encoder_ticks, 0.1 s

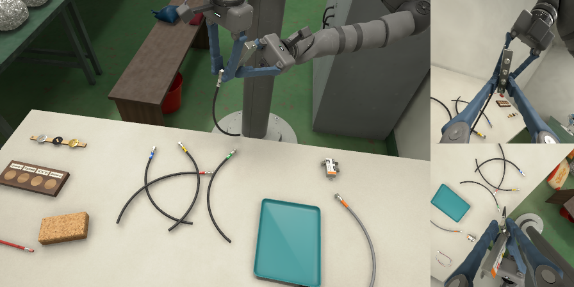R joints 93 9 -70 57 128 -138 -42, 664 -76 297, 7 -6 -100, -65 -76 0, 18. L joints 60 34 -84 107 -45 -41 -29, 631 -46 290, 73 -63 24, -67 -63 39, 16. Camera 1228 13 753, -61 -13 -78, -16 99 -4
3103,2151,1251,2694,3502,472,1569,18,2736,2434,1096,3265,1535,1579,1717,16

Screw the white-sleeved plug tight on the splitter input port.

3103,2150,1251,2694,3503,472,1570,18,2612,2409,1246,3249,1494,1687,2051,0
